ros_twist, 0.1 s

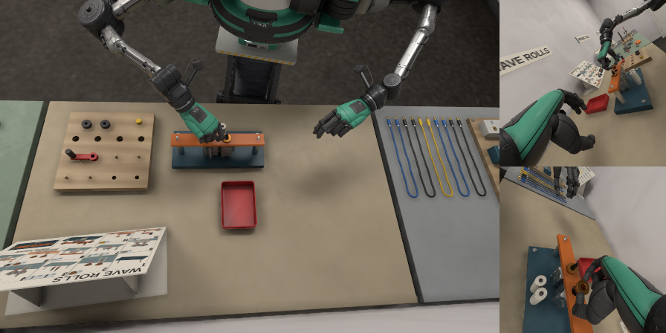R 397 -100 141, 1 6 -100, 46 89 5, 14, tips 18 27 107, 18 66 108, 7 45 62, -10 43 56, -22 42 51. L 338 243 175, 32 -39 -87, -55 67 -50, 50, tips 15 -14 124, 24 -79 126, 6 -79 126, -10 -41 66, -22 -39 59. Base. Camera 827 5 924, -41 3 -91, -13 99 9

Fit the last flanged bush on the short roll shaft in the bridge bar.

right_twist: {linear: {x: 0.004, y: -0.009, z: -0.023}, angular: {x: 0.00, y: 0.00, z: 0.00}}
right_gripper: {position: 0.000}
right_thumb: {thumb_x: 0.000, thumb_y: 0.000, thumb_z: 0.000}
right_index: {index_x: 0.000, index_y: 0.000, index_z: 0.000}
right_middle: {middle_x: 0.000, middle_y: 0.000, middle_z: 0.000}
right_ring: {ring_x: 0.000, ring_y: 0.000, ring_z: 0.000}
right_little: {little_x: 0.000, little_y: 0.000, little_z: 0.000}
left_twist: {linear: {x: 0.000, y: 0.000, z: 0.000}, angular: {x: 0.00, y: 0.00, z: 0.00}}
left_gripper: {position: 0.050}
left_thumb: {thumb_x: 0.000, thumb_y: 0.000, thumb_z: 0.000}
left_index: {index_x: 0.000, index_y: 0.000, index_z: 0.000}
left_middle: {middle_x: 0.000, middle_y: 0.000, middle_z: 0.000}
left_ring: {ring_x: 0.000, ring_y: 0.000, ring_z: 0.000}
left_little: {little_x: 0.000, little_y: 0.000, little_z: 0.000}
cmd_vel: {linear: {x: 0.000, y: 0.000}, angular: {z: 0.00}}
